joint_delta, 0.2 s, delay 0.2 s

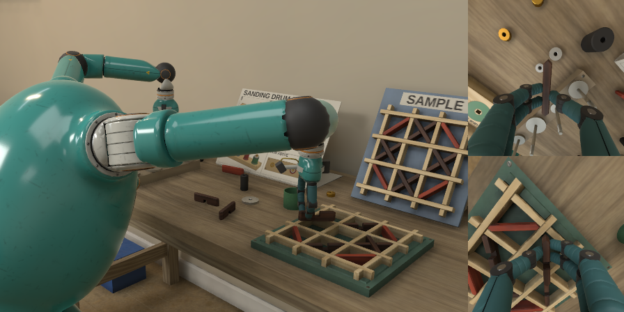R joints 112 81 -87 106 99 -76 -10, 515 -270 850, 3 3 -100, 52 85 4, 6, tips 0 -11 145, 12 12 146, -12 11 147. L joints 108 98 -83 98 -78 83 -14, 489 438 885, -1 1 -100, 79 -61 -1, 6, tips 0 12 144, 12 -11 147, -12 -11 146. Torso joints 378. Base. Camera -276 -1098 1320, 54 79 -28, 82 -57 0

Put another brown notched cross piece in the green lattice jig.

R483504497518470530520494t500523488i500480490m500478490 L500500500500500500500494t500477488i500521490m500520490 B500500500
